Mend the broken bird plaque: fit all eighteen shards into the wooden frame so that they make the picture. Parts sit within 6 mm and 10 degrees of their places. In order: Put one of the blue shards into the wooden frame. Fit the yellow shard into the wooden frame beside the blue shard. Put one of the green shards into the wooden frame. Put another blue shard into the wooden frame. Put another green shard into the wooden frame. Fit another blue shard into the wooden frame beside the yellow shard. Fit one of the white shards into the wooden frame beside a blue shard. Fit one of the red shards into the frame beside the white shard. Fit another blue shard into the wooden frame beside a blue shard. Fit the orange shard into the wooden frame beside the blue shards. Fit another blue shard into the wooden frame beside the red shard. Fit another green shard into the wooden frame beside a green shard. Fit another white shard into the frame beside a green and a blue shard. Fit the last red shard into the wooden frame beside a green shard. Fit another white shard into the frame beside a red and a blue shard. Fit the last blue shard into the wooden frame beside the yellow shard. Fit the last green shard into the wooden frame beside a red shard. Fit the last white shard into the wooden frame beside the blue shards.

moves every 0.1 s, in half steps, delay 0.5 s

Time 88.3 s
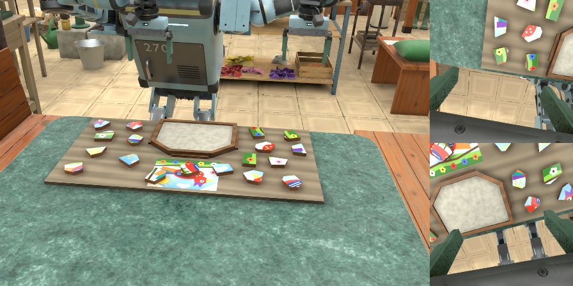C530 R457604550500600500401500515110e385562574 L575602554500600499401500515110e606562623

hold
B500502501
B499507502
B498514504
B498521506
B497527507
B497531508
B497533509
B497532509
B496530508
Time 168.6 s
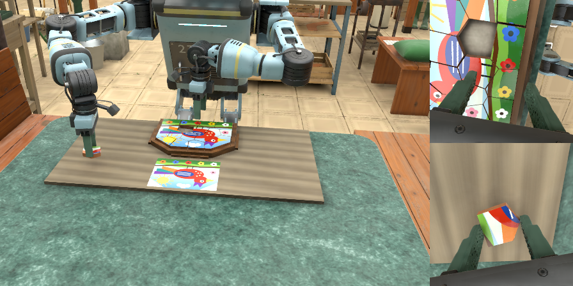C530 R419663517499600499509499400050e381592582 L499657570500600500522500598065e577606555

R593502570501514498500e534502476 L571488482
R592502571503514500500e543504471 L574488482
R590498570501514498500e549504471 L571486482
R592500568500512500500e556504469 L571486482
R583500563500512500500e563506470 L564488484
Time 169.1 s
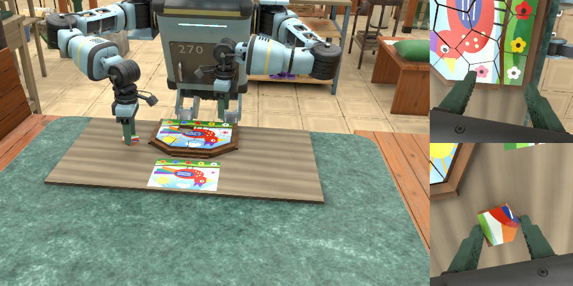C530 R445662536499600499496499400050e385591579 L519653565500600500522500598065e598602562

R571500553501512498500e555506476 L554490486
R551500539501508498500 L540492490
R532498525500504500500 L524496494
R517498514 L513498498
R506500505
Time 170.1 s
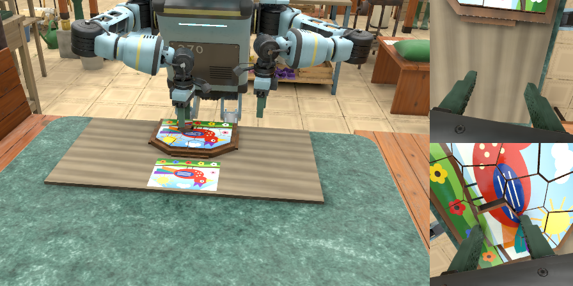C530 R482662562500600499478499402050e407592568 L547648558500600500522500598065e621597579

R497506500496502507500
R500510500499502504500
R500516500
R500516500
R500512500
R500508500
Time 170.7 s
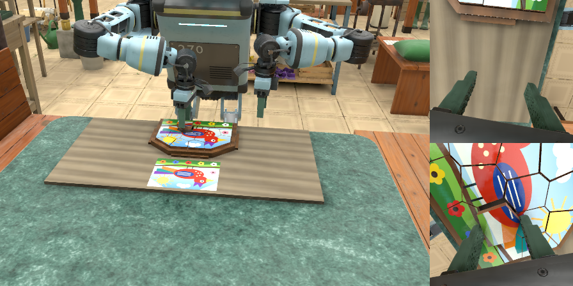C530 R481664562494600497477495403050e410592567 L547648558500600500522500598065e621597579

R500506500
R497504500
hold
hold
R497500500502500501520
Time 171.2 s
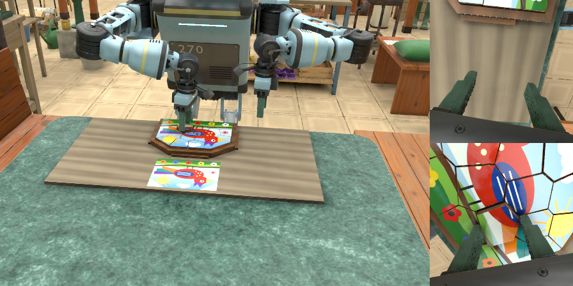C530 R482667562493600497476495403050e410594567 L547648558500600500522500598065e621597578

hold
R497500500499500502500
R500500500
hold
hold
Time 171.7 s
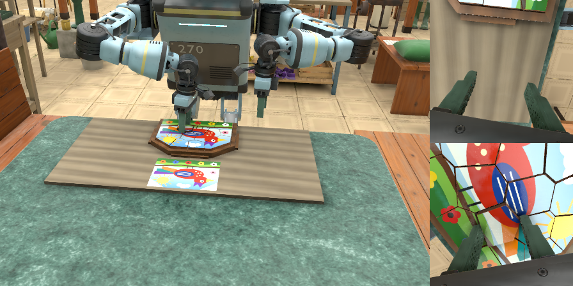C530 R482668562494600497476495403050e410595567 L547648558500600500522500598065e621597579

R500492500
R500476500
R497464500
R487460502501500498500
R469464502
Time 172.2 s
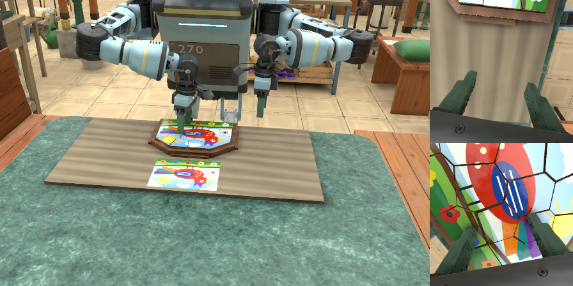C530 R481668562493600496476495403070e410595567 L547648558500600500522500598065e621597578

R448470505501500498500e442476521
R427478508503500497500e424478533
R407482510
R394482509503500497500
R393480511501500496500
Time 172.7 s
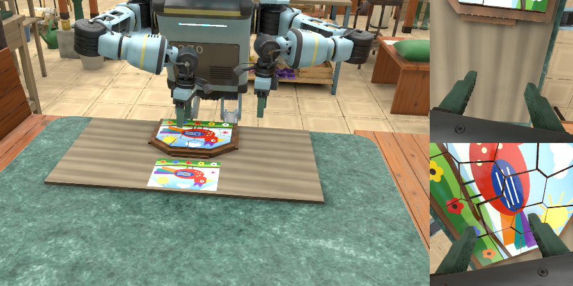C530 R479660563494600497476495403070e406590568 L547648558500600500522500598065e621597579

R393482511501500496500
R393482511503500497500e415490590
R403484509e428490586
R420488507501500498500e445498576
R439490506
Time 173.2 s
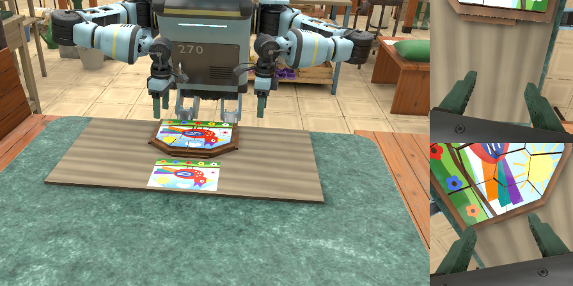C530 R456654565497600498476497403070e380586583 L547648558500600500522500598065e621597579

R462494504
R480496501 L501500498
hold
hold
hold
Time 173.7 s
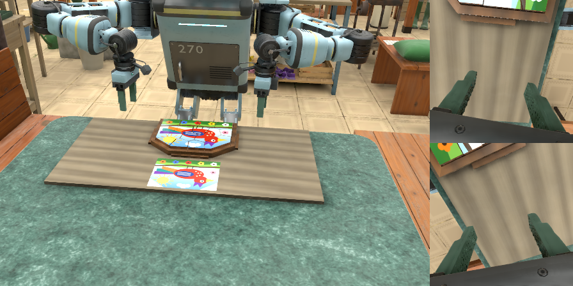C530 R430650568500600499476499403070e362585606 L547648558500600500522500598065e621597579

hold
hold
R500500500501500498500
hold
hold
hold
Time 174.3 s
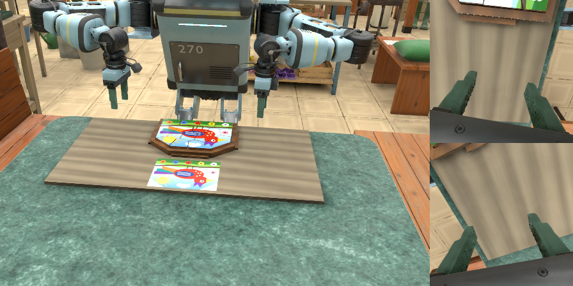C530 R426649569499600499476499403070e361585608 L547648558500600500522500598065e621597579

hold
hold
hold
hold
hold
hold
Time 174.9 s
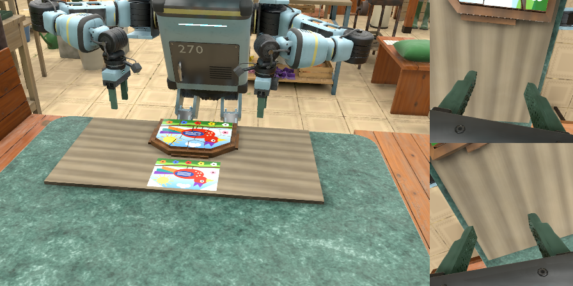C530 R426649569500600500476500403070e360585608 L547648558500600500522500598065e621597579

hold
hold
hold
hold
hold
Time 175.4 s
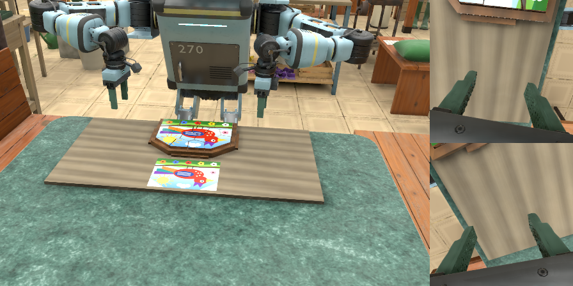C530 R426649569500600500476500403070e360585608 L547648558500600500522500598065e621597579

done
